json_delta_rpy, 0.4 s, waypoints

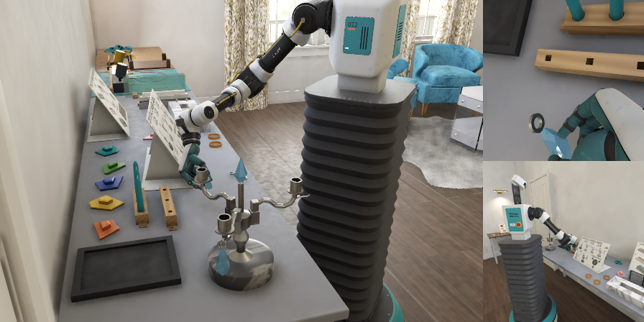R 400 -357 90, 9 85 -51, 58 -47 -67, 11, tips 14 29 124, 15 65 126, 6 45 65, -10 42 58, -21 41 52. Base. Camera 1388 365 697, -79 -47 -40, -51 86 0

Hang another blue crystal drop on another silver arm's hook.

{"arm": {"position": {"x": 65.1, "y": 12.4, "z": 13.9}, "rotation": {"roll": 0.0, "pitch": -17.4, "yaw": 7.5}, "grip": 0.00, "thumb": {"thumb_x": 1.0, "thumb_y": 7.9, "thumb_z": -1.9}, "index": {"index_x": 1.9, "index_y": -9.1, "index_z": -2.2}, "middle": {"middle_x": 0.0, "middle_y": 0.0, "middle_z": -1.0}, "ring": {"ring_x": -0.3, "ring_y": 0.9, "ring_z": 0.0}, "little": {"little_x": 0.9, "little_y": -0.8, "little_z": -0.1}}, "base": {"forward": -0.2, "left": -0.2, "turn_left": 0.0}}
